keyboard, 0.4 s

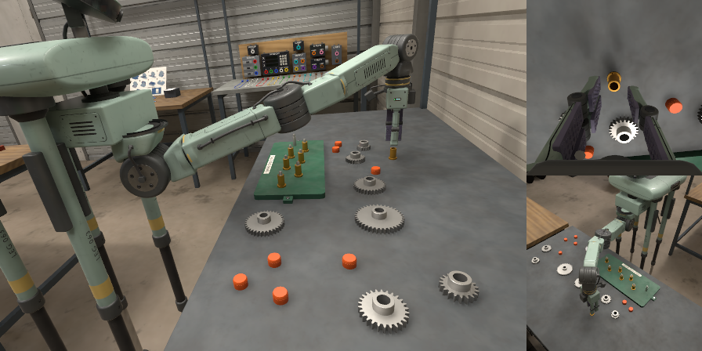R 355 317 891, 0 100 0, -30 0 -95, 34. Base. Camera 387, -5 41 91, 99 11 0

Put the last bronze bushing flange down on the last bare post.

> f30 x26
